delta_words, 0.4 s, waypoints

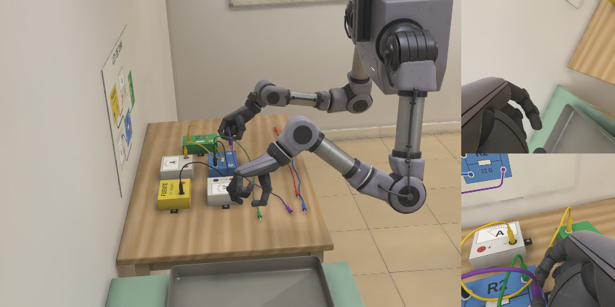R -51 836 1888, -22 78 -58, -87 11 47, 0, tips 15 35 108, 22 55 110, 5 45 62, -12 43 56, -28 40 51. L -3 713 1217, -19 90 -38, 97 12 -21, 10, tips 15 -29 108, 22 -64 109, 5 -44 74, -11 -40 66, -27 -38 59. Base. Camera 918, -2 42 91, 100 6 0

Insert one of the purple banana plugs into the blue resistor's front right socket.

R left 3 down 11 near 10 tipaway 0 close 1t502507498i499492495m500500500r500500500l500500500 L right 0 open 1t499501500i500499500m500500500r500500499l500500500 B500500500
